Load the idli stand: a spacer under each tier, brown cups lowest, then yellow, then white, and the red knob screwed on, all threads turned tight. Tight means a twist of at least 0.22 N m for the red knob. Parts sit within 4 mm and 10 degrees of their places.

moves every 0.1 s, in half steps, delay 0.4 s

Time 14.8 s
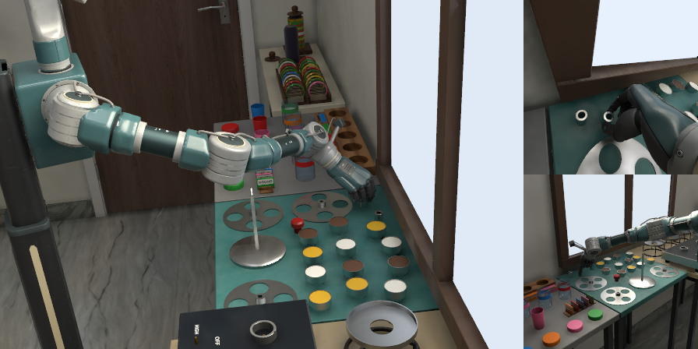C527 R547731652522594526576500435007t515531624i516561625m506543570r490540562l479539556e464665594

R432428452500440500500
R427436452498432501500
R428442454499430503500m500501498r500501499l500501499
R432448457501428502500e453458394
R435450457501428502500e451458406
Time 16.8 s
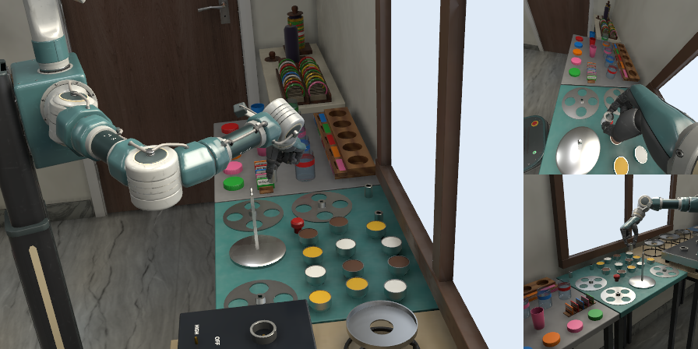C527 R488685613469594511535500594007t515531624i516561625m506545563r490543556l478542551e436641530

R496500500498498501500
hold
hold
R499498503
hold
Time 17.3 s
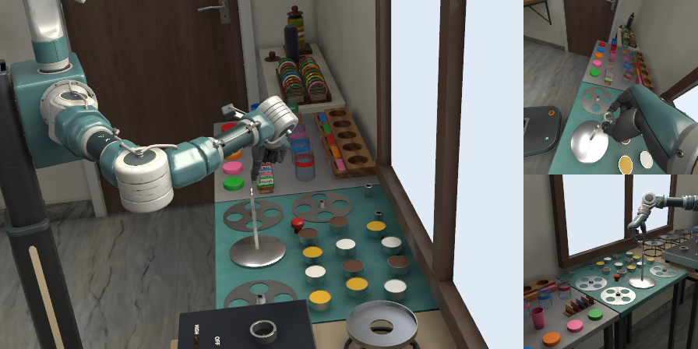C527 R480683608467594506519500598007t515531624i516561625m506545563r490543556l478542551e433641527

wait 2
R491498496501500502500
R484500490
R480504488501500502500
R482508491
R488514495t503513497r500501500
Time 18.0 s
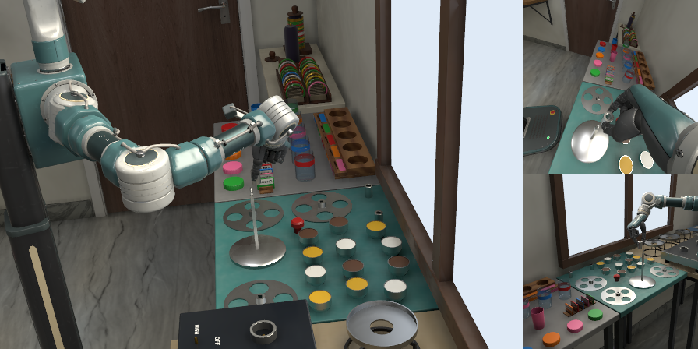C527 R480683608467594506518500598007t515531624i516561625m506545563r490543556l478542551e434641528

R495518498
R497522499
R498522501
R496522502
R496522502
